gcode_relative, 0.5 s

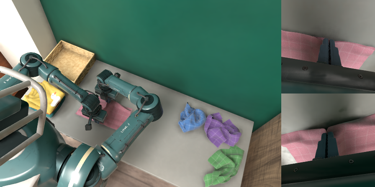R 451 -70 818, -4 -1 -100, 2 -100 1, 2. L 325 -72 819, 2 0 -100, 0 100 0, 2. Base. Camera -14 -397 1911, 46 15 -88, 39 -92 5

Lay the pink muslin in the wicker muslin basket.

T1 G91 G1 X0.2 Y0.2 Z25.6 A0.0 B0.0 C0.0 S0.0
T2 G91 G1 X0.0 Y0.2 Z25.8 A0.0 B0.0 C0.0 S0.0
